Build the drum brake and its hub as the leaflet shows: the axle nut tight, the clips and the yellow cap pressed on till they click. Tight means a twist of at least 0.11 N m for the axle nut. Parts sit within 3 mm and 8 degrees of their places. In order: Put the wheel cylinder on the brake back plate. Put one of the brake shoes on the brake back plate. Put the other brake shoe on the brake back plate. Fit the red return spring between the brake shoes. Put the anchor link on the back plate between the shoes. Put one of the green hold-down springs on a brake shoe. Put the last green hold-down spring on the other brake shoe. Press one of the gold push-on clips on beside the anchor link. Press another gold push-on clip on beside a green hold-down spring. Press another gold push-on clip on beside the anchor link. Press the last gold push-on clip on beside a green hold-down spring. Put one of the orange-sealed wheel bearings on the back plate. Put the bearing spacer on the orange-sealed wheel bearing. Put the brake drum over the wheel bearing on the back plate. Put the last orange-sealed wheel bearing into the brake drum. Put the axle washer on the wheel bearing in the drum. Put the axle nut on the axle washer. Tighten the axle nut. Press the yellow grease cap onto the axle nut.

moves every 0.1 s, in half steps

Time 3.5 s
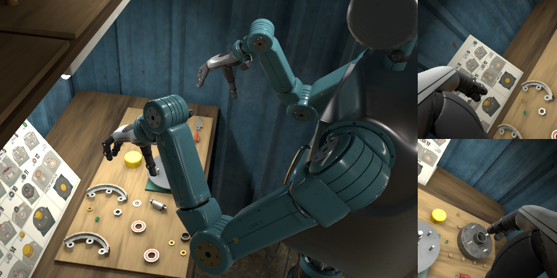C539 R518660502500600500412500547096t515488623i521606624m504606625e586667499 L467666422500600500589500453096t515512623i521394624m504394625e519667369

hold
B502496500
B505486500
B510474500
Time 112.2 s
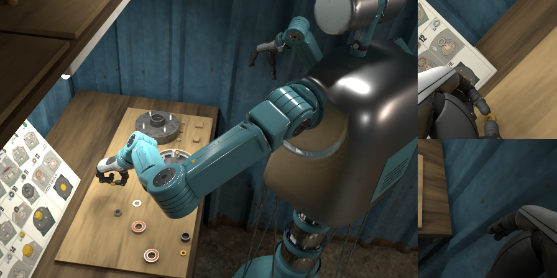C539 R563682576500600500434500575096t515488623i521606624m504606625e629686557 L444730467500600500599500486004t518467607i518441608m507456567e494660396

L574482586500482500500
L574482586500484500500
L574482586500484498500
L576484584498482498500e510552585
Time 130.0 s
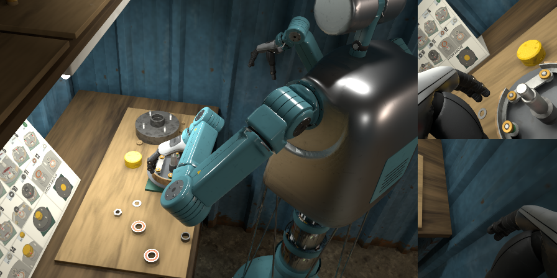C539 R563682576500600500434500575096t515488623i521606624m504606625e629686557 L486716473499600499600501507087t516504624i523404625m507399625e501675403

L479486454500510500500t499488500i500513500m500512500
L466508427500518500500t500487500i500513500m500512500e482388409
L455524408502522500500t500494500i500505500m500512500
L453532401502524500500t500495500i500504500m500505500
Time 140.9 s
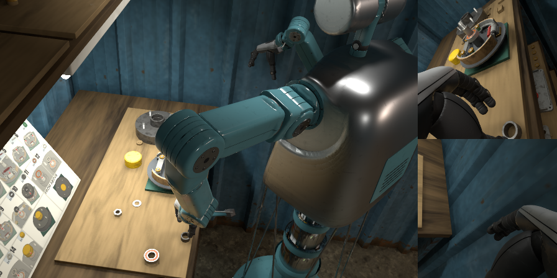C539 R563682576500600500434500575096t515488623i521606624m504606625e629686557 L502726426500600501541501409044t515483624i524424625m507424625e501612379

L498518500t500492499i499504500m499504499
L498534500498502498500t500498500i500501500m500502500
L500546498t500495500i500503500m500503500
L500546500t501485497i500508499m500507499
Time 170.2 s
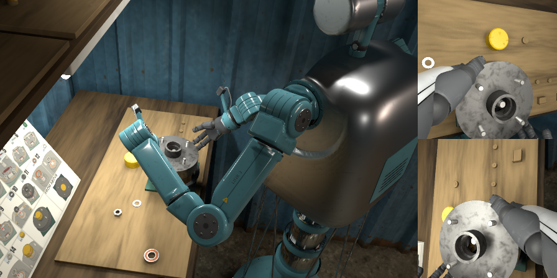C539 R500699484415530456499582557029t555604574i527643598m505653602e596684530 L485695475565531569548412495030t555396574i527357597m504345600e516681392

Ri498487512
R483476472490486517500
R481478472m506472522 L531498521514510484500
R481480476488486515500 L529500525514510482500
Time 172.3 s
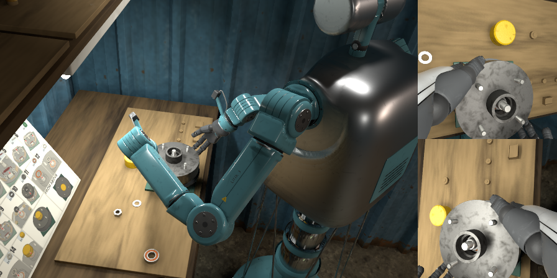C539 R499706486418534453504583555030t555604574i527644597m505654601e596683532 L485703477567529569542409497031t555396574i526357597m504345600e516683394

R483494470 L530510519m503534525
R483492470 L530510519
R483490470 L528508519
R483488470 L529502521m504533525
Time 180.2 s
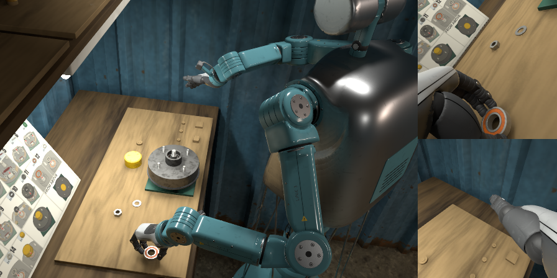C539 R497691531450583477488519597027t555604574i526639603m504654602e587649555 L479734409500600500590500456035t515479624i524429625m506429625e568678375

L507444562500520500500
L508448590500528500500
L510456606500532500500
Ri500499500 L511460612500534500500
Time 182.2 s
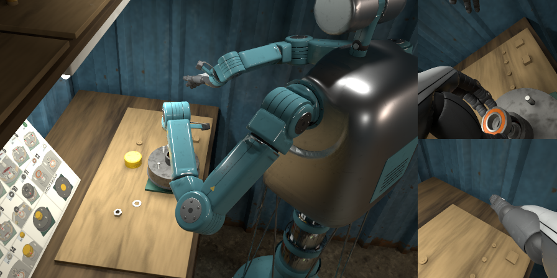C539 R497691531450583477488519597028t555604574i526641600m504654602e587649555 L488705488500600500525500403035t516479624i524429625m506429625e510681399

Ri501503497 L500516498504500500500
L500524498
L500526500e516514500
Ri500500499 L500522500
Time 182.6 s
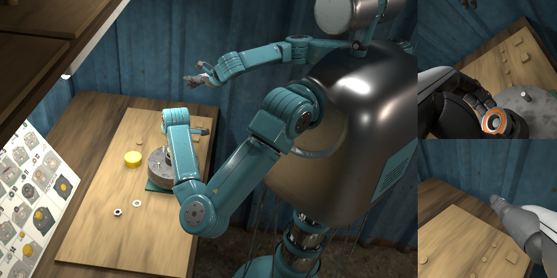C539 R498691531450583477488519597029t555604574i527642599m504654602e587649555 L488710488500600502525502403035t516479625i524429625m506429625e513683398

Ri500500499 L500514500
Ri500500499 L500508500
Ri500503496
hold
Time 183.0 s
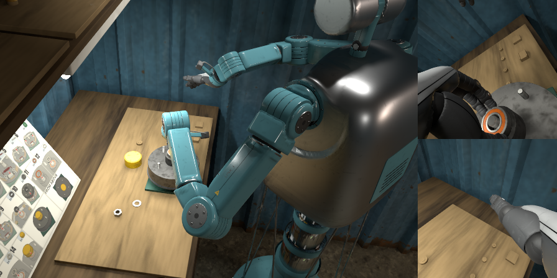C539 R497691531450583477488519597028t555604574i526640601m504654602e587649555 L488712488500600502525502403035t516479625i524429625m506429625e514684398

hold
Lt500494499i500503499m500502499
Lt500499500i500499500m500500501
Lt500501500m500499500
Lt500502500i500498500m500498500
Lt500502500i500498500m500498500
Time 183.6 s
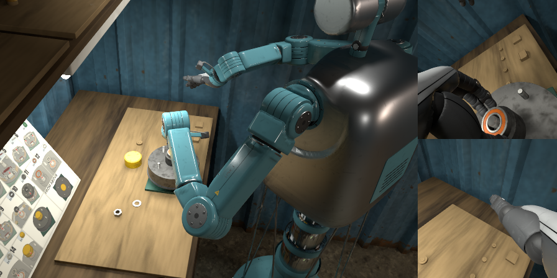C539 R498691531450583477488519597028t555604574i526640601m504654602e587649555 L488712488500600502525502403039t515481625i524427625m506428625e514684398

Lt500503500i500497500m500497500
Lt500503500i500497500m500497500
Lt500502500m500497500
Lt500500499
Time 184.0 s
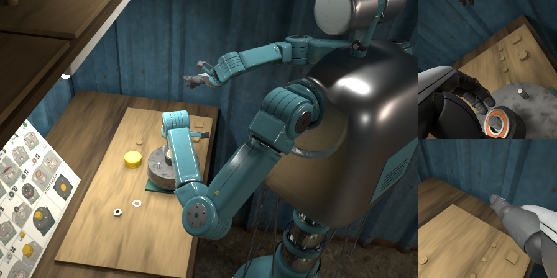C539 R497691531450583477488519597028t555604574i526640601m504654602e587649555 L488712488500600502525502403046t515484625i524424625m506424625e514684398

Lt500499500
L500494500t500499500
L500482500
L500478500
hold
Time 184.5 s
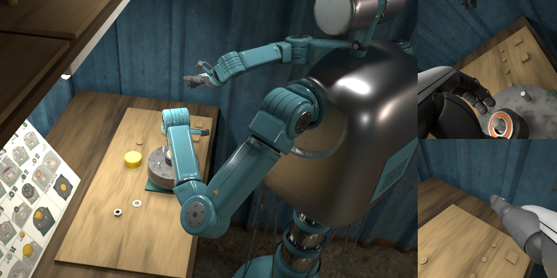C539 R497691531450583477488519597028t555604574i526640601m504654602e587649555 L488709488500600502525502403045t515483625i524424625m506423625e513683398

hold
hold
Lt500494500i500506500m500506500
Lt500488500i500511500m500512500
Lt500488500i500512500m500512500
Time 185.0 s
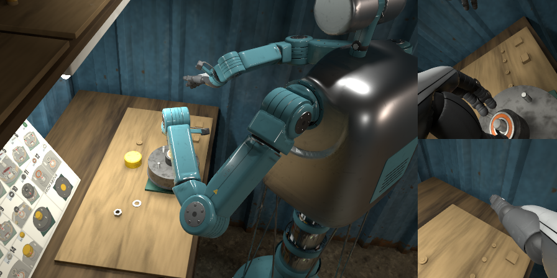C539 R497691531450583477488519597028t555604574i526641601m504654602e587649555 L488709488500600502525502403034t515478625i524429625m506429626e512683399

Lt500497499i500502499m500502499
Lt501488497i499506499m500506498
Lt500496500i500503500m500503500
Lt500492498i499504499m500505499
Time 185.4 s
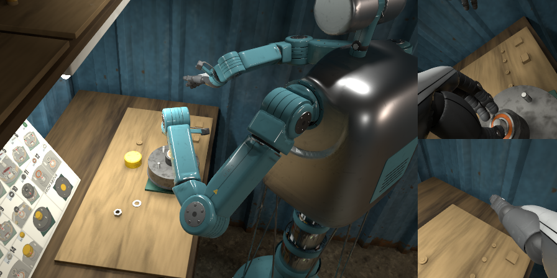C539 R497691531450583477488519597028t555604574i526641601m504654602e587649555 L488709488500600502525502403015t516467623i524437625m506437624e512683399

Lt499504501i500500501m500500501
Lt500497500i500502500m500502500
Lt501488496i499506498m499506497
Ri500499500 L500502500t500499500i500501500m500501500
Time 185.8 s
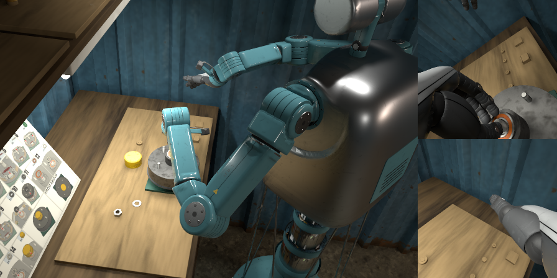C539 R497691531450583477488519597028t555604574i526640601m504654602e587649555 L488709488500600502525502403003t516460622i523442624m506442623e512683399

Ri500503496 L500506502498500498500t499506502i501497501m500497501
L500508504t499509503
L500510504498500500500t500506502
L500510502
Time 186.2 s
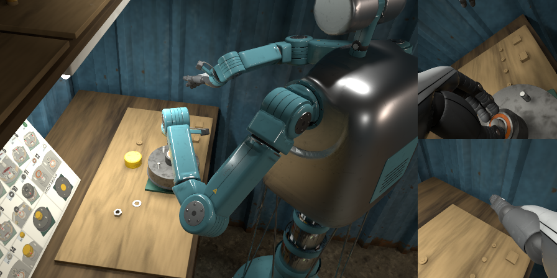C539 R497691531450583477488519597028t555604574i526641601m504654602e587649555 L488711489500600500525500403017t515469625i524438625m506438625e512684399

L500510500
Ri500499500 L500510498
Ri501503496 L500510498t500499499i499501500
L500508500
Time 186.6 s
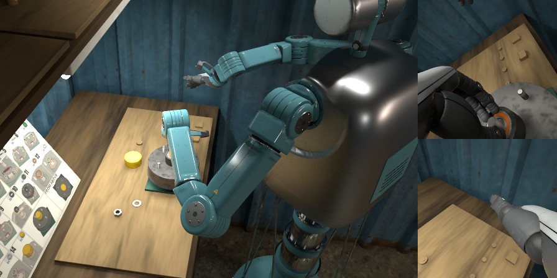C539 R498691531450583477488519597028t555604574i526640602m504654602e587649555 L488712489500600501525500403017t515470625i524437625m506438625e513684399

L500506500
R500500500 Lt500499500
Ri500499500 L498508498
Ri500503496
L500500500500500500500t500498500
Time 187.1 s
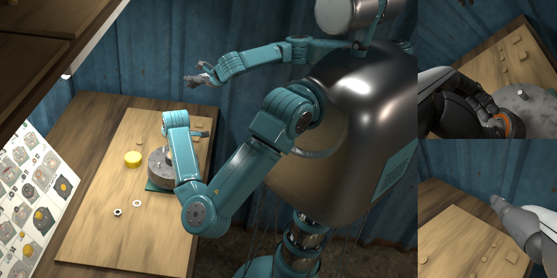C539 R498691531450583477488519597027t555604574i526639602m504654602e587649555 L488712489500600501525501403017t515470625i524438625m506438625e513684399

L500500498
hold
L498500500498500500500i500501500
Ri500499500
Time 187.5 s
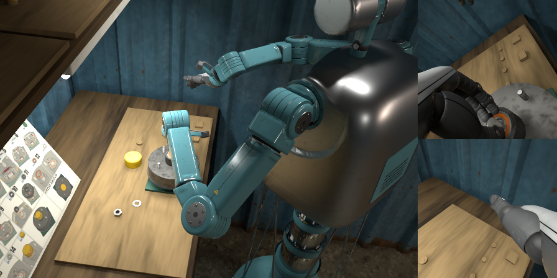C539 R498691531450583477488519597028t555604574i526641600m504654602e587649555 L488712489500600501525501403017t515469625i524437626m506438625e513684399

Ri500503496
L500500498
L500490498t500498499
L498478500
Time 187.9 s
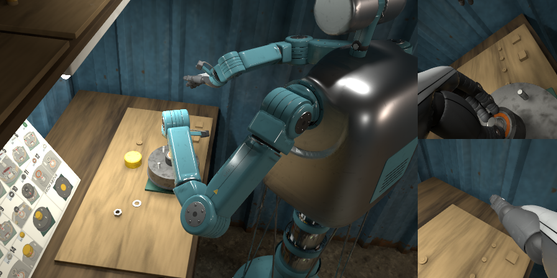C539 R498691531450583477488519597028t555604574i526641600m504654602e587649555 L488712489500600500525500403016t515468624i524437626m506438625e513684399

Ri500499500 L498470500
Ri501503497 L502472500
L502482500t500501501i500499500
L500494500
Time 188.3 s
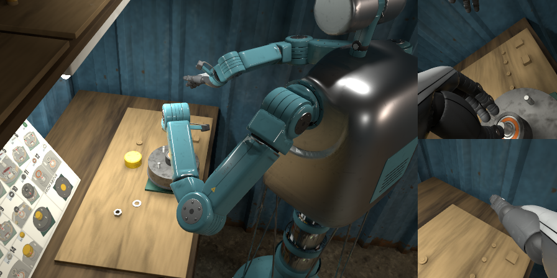C539 R498691531450583477488519597029t555604574i527642600m504654602e587649555 L488706489500600501525500403015t515468624i523438626m506438625e510682400

Ri500500499 Lt500501500
Ri500500499
Ri500500499
Ri500503496 Lt500505501i500494501m500503498
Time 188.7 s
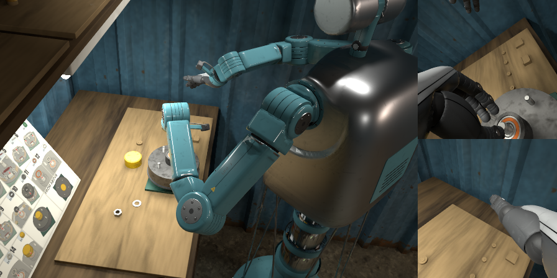C539 R498691531450583477488519597028t555604574i527640601m504654602e587649555 L488706489500600501525500403016t515468624i524437626m506438625e510682400

Lt499518503i498480503m499514486
Lt500532501i497468501m499518469
Lt500536498i493467497m500513459
Lt501527496i495477495
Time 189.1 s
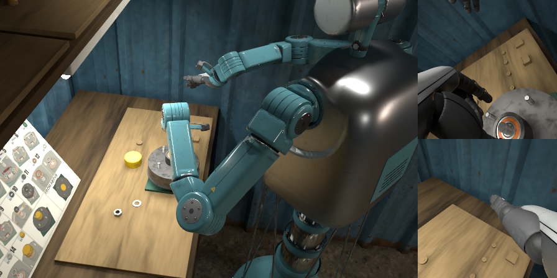C539 R498691531450583477488519597028t555604574i526640601m504654602e587649555 L488706489500600501525500403044t515492627i521411628m505455601e510682400

Li495489497m501501485
Lm501501494
Lm500500495
hold
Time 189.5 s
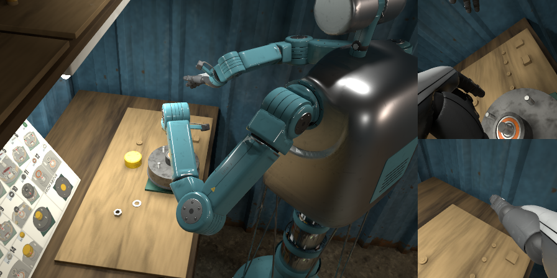C539 R498691531450583477488519597028t555604574i526640601m504654602e587649555 L488706489500600501525500403072t515512623i515395624m506457576e510682400

hold
hold
hold
L486506485t500491502i500509502
L470516465t500485502i500515502
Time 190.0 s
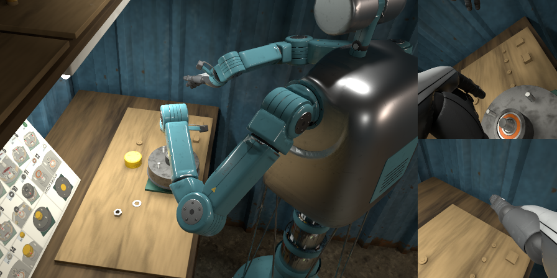C539 R498691532450583477488519597028t555604574i526640601m504654602e587649555 L486707487500600501525500403064t516508624i515400625m506457575e510682399

L451530437t500485499i500515497
L434538417t500489495i500511492e524478445
L425542408t500491489i500510485e525480451
L425546408t500489484i501511486e520482464
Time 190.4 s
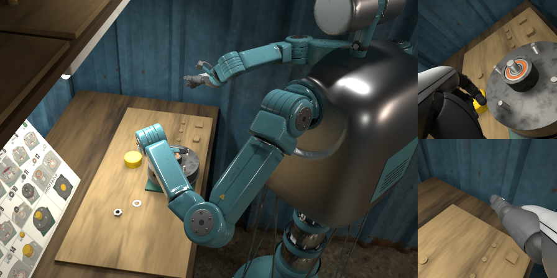C539 R498691531450583477488519597028t555604574i526640601m504654602e587649555 L472715469501600501524501403038t516491617i515419614m506457575e515677388

L432558415t500490487i501510491e515490476
L442568428498500502500t500492492i500503496e511500491
L463566456t500497497i500503499e508510503
L484554482t500498500i500501500
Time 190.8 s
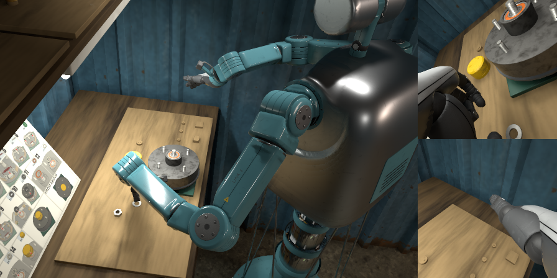C539 R498691531450583477488519597028t555604574i526641601m504654602e587649555 L461729457500600501524501403025t516482606i516426607m506457575e518677385

L497532494t500497499i500504499m500500499
L500510498498498500500t500499500i500501500
Lt500498499i500503499
Lt501500500i500499500
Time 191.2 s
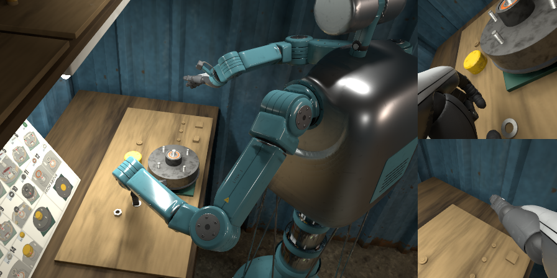C539 R498691531450583477488519597028t555604574i526641601m504654602e587649555 L461731456500600500525500403022t516479606i517429607m506457574e518678386

L502502502m500500501
L502514502
L500530500
Ri500499500 L500544500500502500500
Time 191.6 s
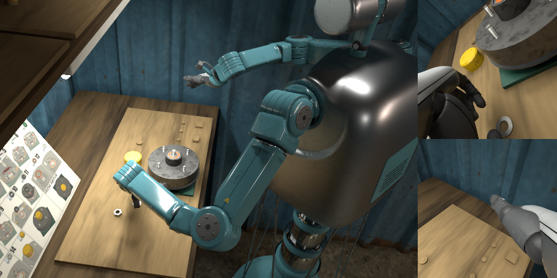C539 R498691531450583477488519597028t555604574i526640601m504654602e587649555 L461736456500600500525500403023t517479606i517427607m506457575e519679387

Ri500503496 L500550500
L500540500
L500524500
L500510500
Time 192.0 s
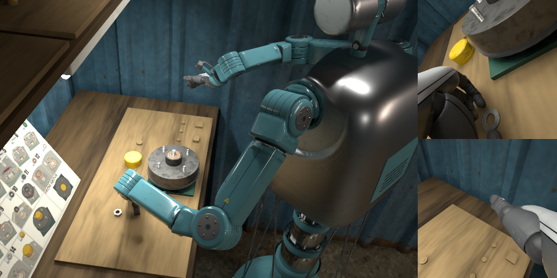C539 R498691531450583477488519597028t555604574i526641601m504654602e587649555 L461743456500600500524500403023t517479606i517427607m506457575e519682389

hold
Ri500499500 Li500500501
Ri501503496
Lt500498501i500502501
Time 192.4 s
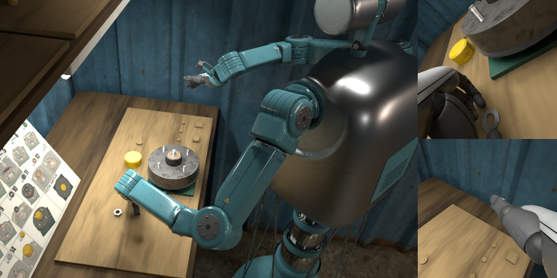C539 R498691531450583477488519597028t555604574i526640602m504654602e587649555 L461743456500600500524500403023t517479606i517427607m506457575e519682389

Lt500495500i500505500
L500502500
Ri500499500 Lt500496500i500505500
Ri500503496 Li500505500
